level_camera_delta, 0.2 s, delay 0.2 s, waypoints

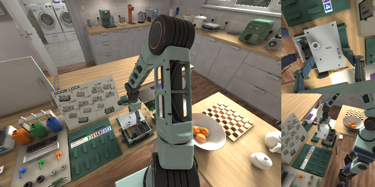R -46 670 468, -1 100 1, -48 -1 88, 108. Base. Camera 771, 0 69 73, 100 0 0

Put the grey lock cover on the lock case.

R523514471499500499491 B500500500
